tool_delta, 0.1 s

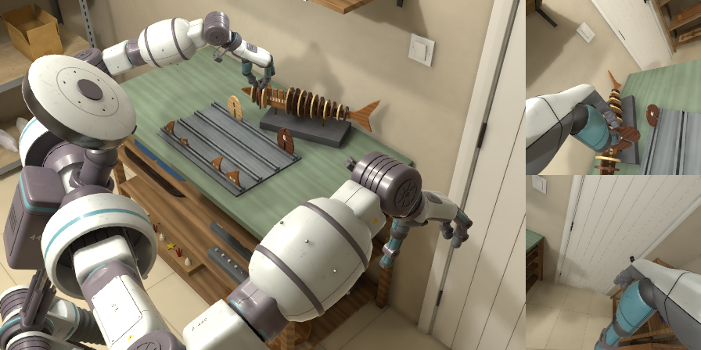R 269 844 762, 0 100 0, 91 0 41, 119, tips 21 -14 152, 30 130 154, 6 130 155. L -42 1100 1752, 5 98 18, -100 5 0, 1, tips 22 -45 153, 30 -67 154, 5 -66 155. Base. Camera 1360, -2 65 76, 100 3 0

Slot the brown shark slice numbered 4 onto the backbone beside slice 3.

R500500500 L461492498504501520499t502485495i499508497m501506497 B500500500
